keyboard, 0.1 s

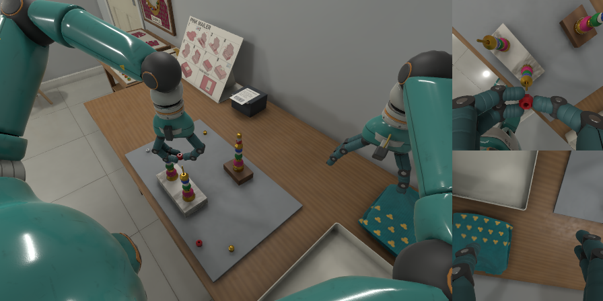R 307 418 346, -1 100 1, -80 -1 59, 126, tips 0 -75 146, 12 74 147, -12 74 147. L -121 439 411, 0 100 1, 99 0 -11, 8, tips 0 14 129, 12 -11 130, -12 -11 130. Base. Camera 642, -1 71 71, 100 2 0

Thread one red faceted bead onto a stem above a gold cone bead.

L> a1 f8 s1 x8
